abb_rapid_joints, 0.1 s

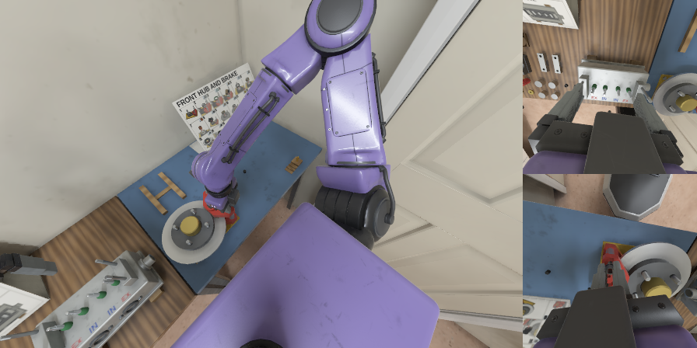R joints 141 30 36 137 -55 -55 -113, 336 -138 130, 0 0 -100, -41 91 0, 14. L joints 164 -7 -10 115 28 -60 0, 448 286 244, 0 0 -100, 0 -100 0, 94. Torso joints 756. Base. Head -46 56. Camera 100 -51 660, 39 -40 -83, -72 -70 0
T_ROB_R: MoveAbsJ [141.1,30.3,35.8,136.5,-54.6,-55.0,-112.8], vmax, fine, tool0;
T_ROB_R: g_MoveTo 14.3;
T_ROB_L: MoveAbsJ [163.9,-6.9,-10.3,114.7,28.1,-59.8,0.2], vmax, fine, tool0;
T_ROB_L: g_MoveTo 94.0;
Set_torso [756.4];
Set_base [0.0,0.0,0.0];
Set_head [-45.8,56.2];

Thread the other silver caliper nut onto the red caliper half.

T_ROB_R: MoveAbsJ [140.1,29.6,35.3,136.3,-56.3,-53.8,-112.3], vmax, fine, tool0;
T_ROB_R: g_MoveTo 8.3;
Set_head [-45.7,56.2];
